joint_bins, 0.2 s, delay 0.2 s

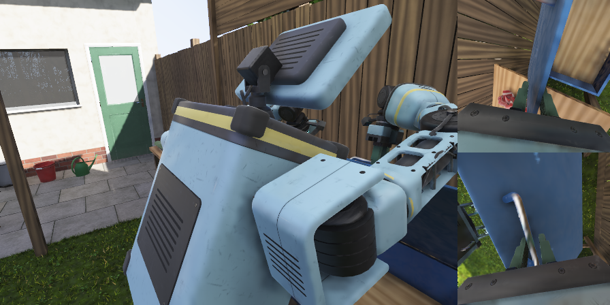R joints 129 4 -90 57 113 -106 -33, 534 -19 481, -25 0 -97, 97 -1 -25, 22. L joints 125 51 -81 126 76 -91 -17, 491 203 479, 50 -1 -87, -87 1 -50, 22. Torso joints 421. Base. Camera -224 -472 776, 45 85 -28, 87 -48 -6

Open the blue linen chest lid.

128 128 128 128 128 128 128 28 128 128 128 128 128 128 128 51 128 128 128 128
